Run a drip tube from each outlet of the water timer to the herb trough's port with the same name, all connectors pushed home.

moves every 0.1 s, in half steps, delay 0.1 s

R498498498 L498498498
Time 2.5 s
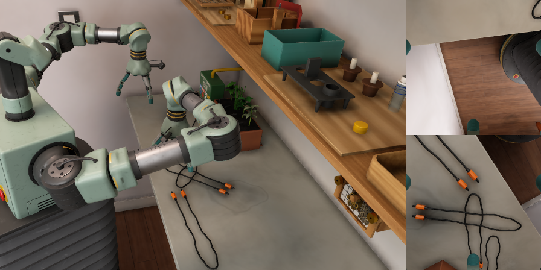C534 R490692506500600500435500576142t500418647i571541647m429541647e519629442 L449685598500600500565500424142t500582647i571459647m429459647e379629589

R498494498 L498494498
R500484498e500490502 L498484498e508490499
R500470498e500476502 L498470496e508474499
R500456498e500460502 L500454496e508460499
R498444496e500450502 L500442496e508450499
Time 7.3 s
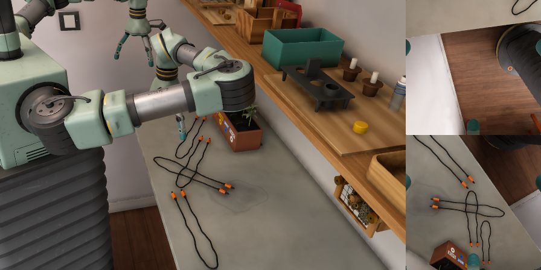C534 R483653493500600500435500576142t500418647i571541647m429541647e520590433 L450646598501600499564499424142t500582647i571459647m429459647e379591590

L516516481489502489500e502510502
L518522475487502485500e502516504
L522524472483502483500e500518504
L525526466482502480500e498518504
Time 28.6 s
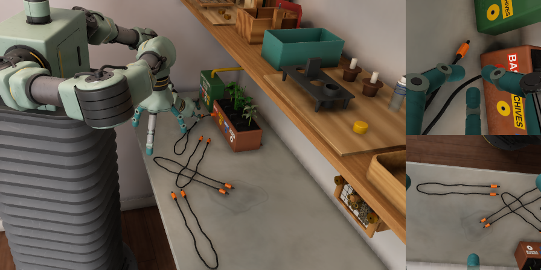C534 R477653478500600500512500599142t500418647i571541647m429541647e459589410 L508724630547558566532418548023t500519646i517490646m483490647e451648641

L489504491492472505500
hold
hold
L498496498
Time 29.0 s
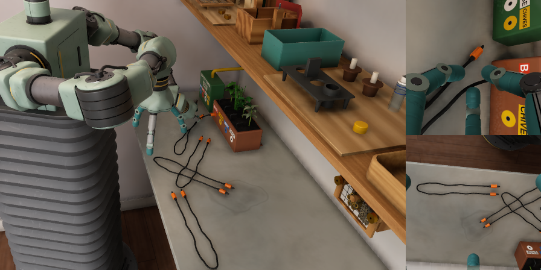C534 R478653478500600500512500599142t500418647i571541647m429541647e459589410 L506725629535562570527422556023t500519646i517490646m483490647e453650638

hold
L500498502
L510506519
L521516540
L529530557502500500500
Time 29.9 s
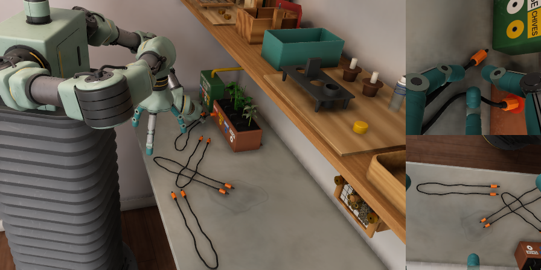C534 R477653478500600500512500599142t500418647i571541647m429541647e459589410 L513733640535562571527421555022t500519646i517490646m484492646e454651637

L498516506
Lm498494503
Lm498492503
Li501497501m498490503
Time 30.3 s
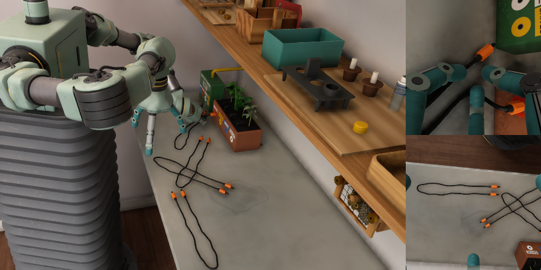C534 R477653477500600500512500599142t500418647i571541647m429541647e459589410 L513735640536562570527421555020t500519646i516492646m484496645e454652636

Lm498489503
L496504504m498488503
L492488499i501496502m498487503e506490500
L489468491m498487503
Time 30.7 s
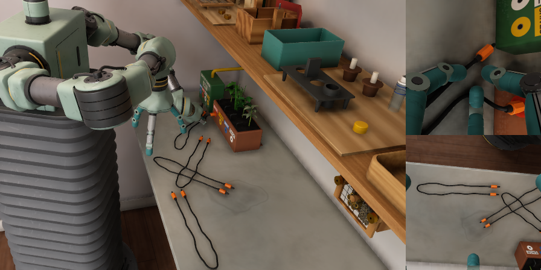C534 R477653477500600500512500599142t500418647i571541647m429541647e459589410 L513735640536562570527421555022t500519646i517491646m483493646e454652636

L479454468m499488503
L469450443i500501500
L463454433m498498501
L467464437m499503500
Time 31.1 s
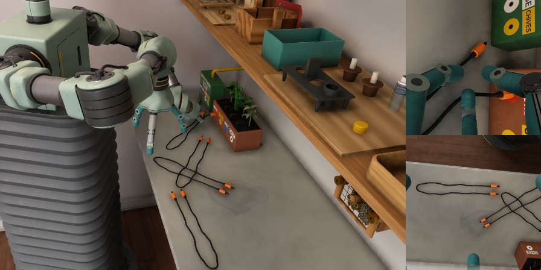C534 R478653478499600500512500599142t500418647i571541647m429541647e459589410 L509727633535562570528422556027t500519646i517489647m482482649e454650638

L479476460i500501499m500507498
L490488479m501507498
hold
hold
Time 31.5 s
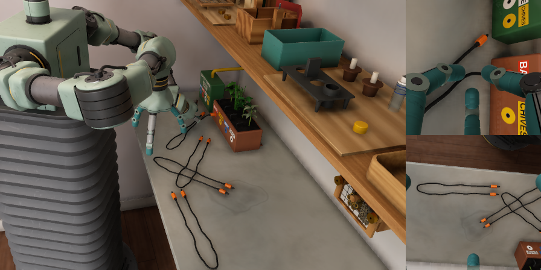C534 R477653477500600500512500599142t500418647i571541647m429541647e459589410 L507725628535562570528422555024t500519646i517490647m482488647e454650637

Lm501501500
L500498504
L504502518500502500500
L513508541500504500500
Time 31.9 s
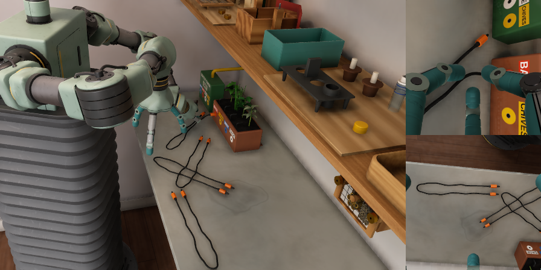C534 R478653478500600500512500599142t500418647i571541647m429541647e459589410 L507725628535562570528422555023t500519646i517490646m483490647e454650637

L522516568500506500500
L529524583500508500500
L527530583500508500500
L522536568
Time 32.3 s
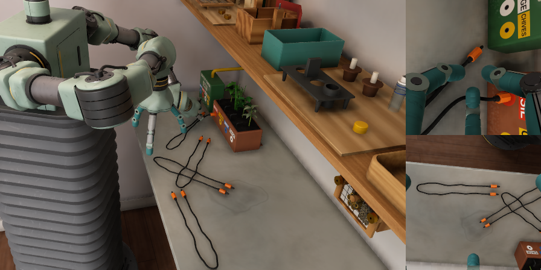C534 R477653478500600500512500599142t500418647i571541647m429541647e459589410 L511729640537562569530422554023t500519646i517490646m483490647e452648640

L514538543
L506538527
L501526512
L500514504500500500500
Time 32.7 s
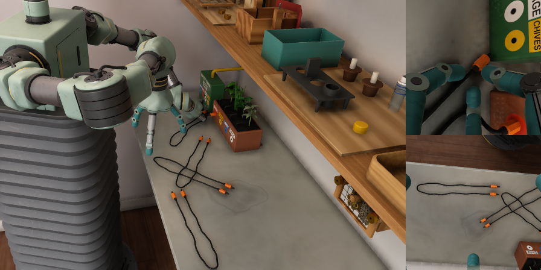C534 R477653477500600500512500599142t500418647i571541647m429541647e459589410 L514736648539562568531422554022t500519646i517491646m484492646e451650639

L498506502
hold
Li499498501m499496501
L496502502m499495501
L494488500i500497501
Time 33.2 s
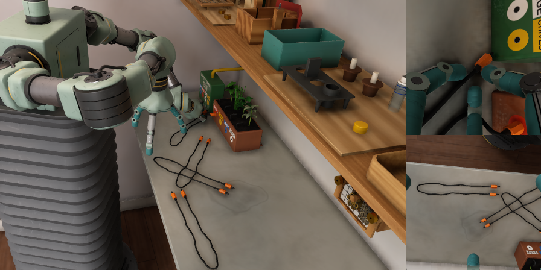C534 R477653477500600500512500599142t500418647i571541647m429541647e459589410 L514736648540562567531422554021t500519646i517492646m484493646e451650639

L490472497502504502500m499494501e499480512
L479456486502514500500m499495501
L466446475502524500500i500501500
L457450466500528500500m498500500
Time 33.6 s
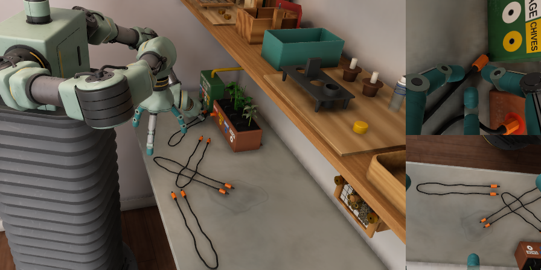C534 R478653478499600500512500599142t500418647i571541647m429541647e459589410 L513732647541562566533422553024t500519646i517489647m484487647e450647642

L456460468500526500500m499502500
L472476478m500503500
L487488489
L496494496500502500500
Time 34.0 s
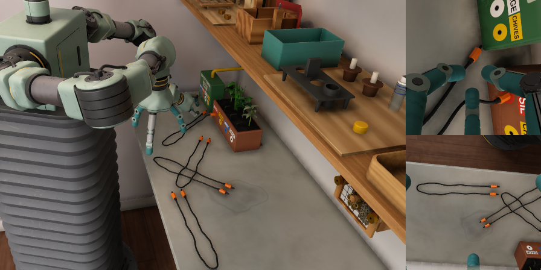C534 R477652478500600500512500599142t500418647i571541647m429541647e459589410 L507725642551562559541422547024t500519646i517490647m482489647e444641648

hold
hold
L515506515500494498500
L529518533500486498500
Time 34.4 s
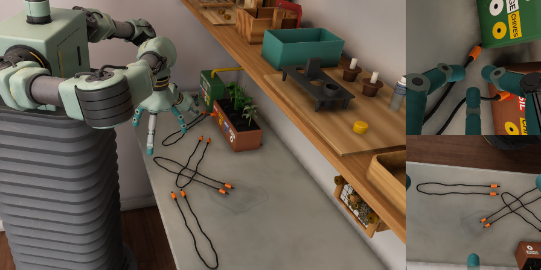C534 R478653478499600500512500599142t500418647i571541647m429541647e459589410 L506725642551563559541422547023t500519646i517490647m483490647e444641648

L544534546500482498500
L546544546500480500500
L533546533500486500500
L519542518
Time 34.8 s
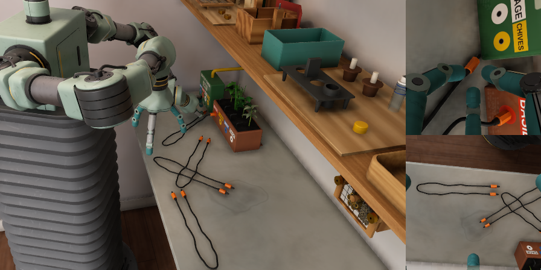C534 R478653478500600500512500599142t500418647i571541647m429541647e459589410 L514732650545562564535422551023t500519646i517490647m483490647e449646643

L503526506
Lm500500499
Lm500498500
Li501497500m500497500
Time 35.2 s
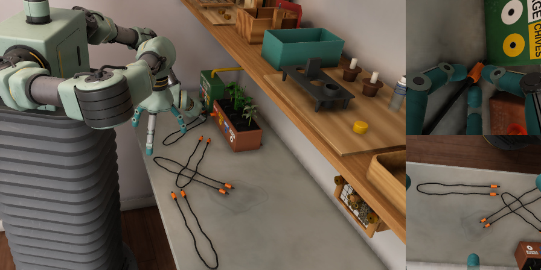C534 R477653477500600500512500599142t500418647i571541647m429541647e459589410 L515736651544562565534422552021t500519646i516493646m483493646e450648642

hold
Li490504499m510503500
Li482508492m518508492
Lm516507492
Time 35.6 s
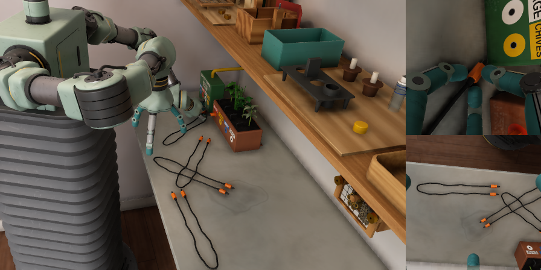C534 R477653477500600500512500599142t500418647i571541647m429541647e459589410 L515736651544562564535422552015t500519646i512494646m487494646e450648641

Li488505493m512505493
Li489501495m511501495
hold
hold
hold
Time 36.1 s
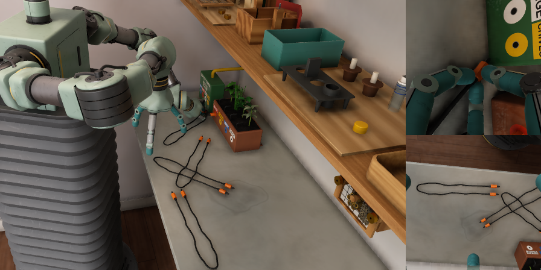C534 R477653478500600500512500599142t500418647i571541647m429541647e459589410 L515737651544562565535422552009t500519646i509498644m490498644e450648641

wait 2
L487490515500504500500
L473482532500510500500
L458466547498522502500
L450450546498534504500
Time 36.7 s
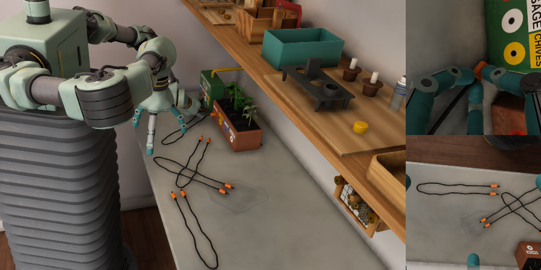C534 R478653478499600500512500599142t500418647i571541647m429541647e459589410 L512734656548563562538422550009t500519646i509498644m490498644e445644646

L445436538496542504500
L445430530496544504500
L443440535496544504500
L442456549498546504500
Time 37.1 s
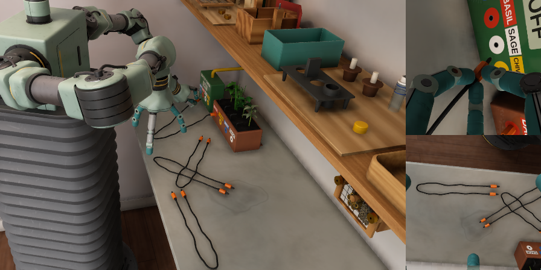C534 R477652478500600500512500599142t500418647i571541647m429541647e459589410 L503724662560565546552424540009t500519646i509498644m490498644e430629658

L450472568498546504500
L465482579498544506500
L494502578498540506500
L515522563498532504500
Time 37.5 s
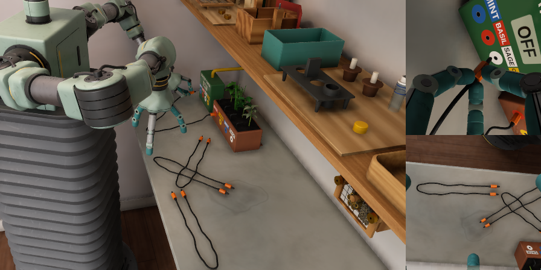C534 R477653478500600500512500599142t500418647i571541647m429541647e459589410 L497720673568567530562426527009t500519646i509498644m490498644e421621661

L527536542498520504500
L528536522
L519522508
hold
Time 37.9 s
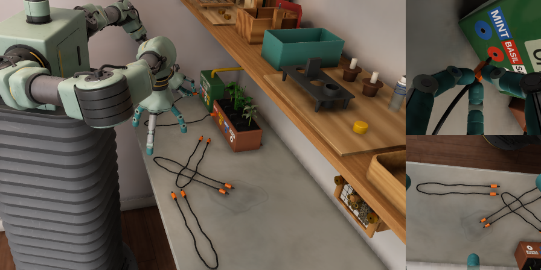C534 R478653478499600500512500599142t500418647i571541647m429541647e459589410 L502727680569569521566428521009t500519646i509498644m490498644e423625660

hold
hold
hold
hold
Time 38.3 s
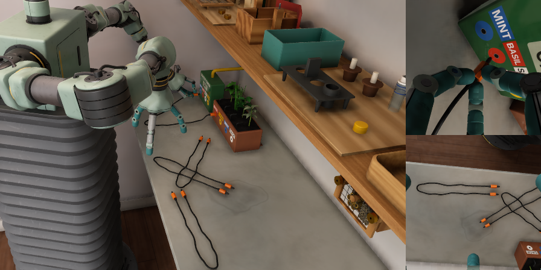C534 R477653478500600500512500599142t500418647i571541647m429541647e459589410 L502727681569569521566428521009t500519646i509498644m490498644e424626660

L506498497
L510500495
L515500493
L514500495
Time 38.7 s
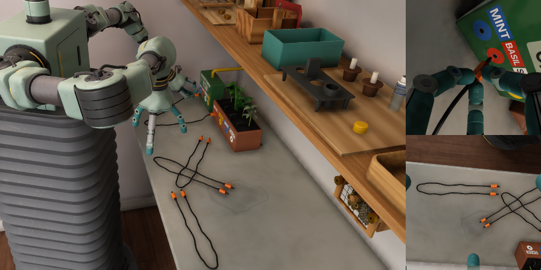C534 R478653478500600500512500599142t500418647i571541647m429541647e459589410 L504728680569569521566428521009t500519646i509498644m490498644e425627660

L514498497
L512496501
L508496501
hold
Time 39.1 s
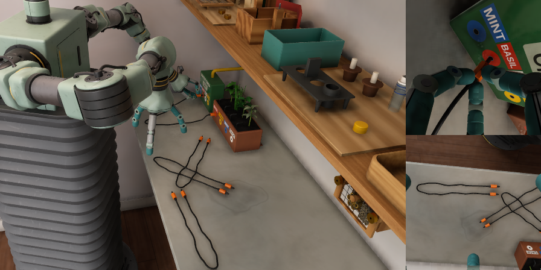C534 R478653478500600500512500599142t500418647i571541647m429541647e459589410 L506728680569569521566428521009t500519646i509498644m490498644e427628659

hold
hold
L506494500
L512490503
L516488505
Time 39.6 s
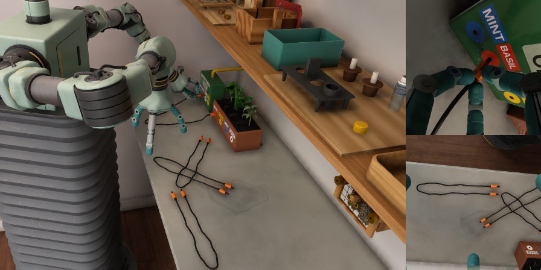C534 R477653478500600500512500599142t500418647i571541647m429541647e459589410 L507728680569569521566428521010t500519646i508497644m490497644e427629659

L520486506
L521488508502500494500
L523490508505500486500
L518494505508500477500e509524493
